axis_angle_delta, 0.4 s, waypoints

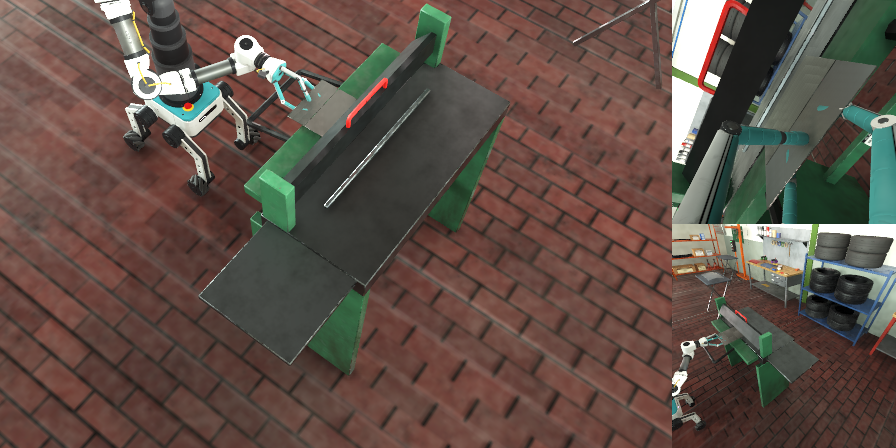R 751 -33 939, 99 1 -14, -14 0 -99, 70, tips 0 27 178, 35 33 200, -35 33 200. Base. Camera 1652 -1229 2746, -27 41 -87, 80 60 4

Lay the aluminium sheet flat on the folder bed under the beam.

position: 0.3 0.0 -1.0; rotation: 0.00 -1.00 -0.01 0.4; gripper: 6.8; thumb: 0.0 1.5 -1.2; index: -0.1 -1.4 0.0; middle: 0.2 -1.4 0.0
base: 0.0 0.0 0.0
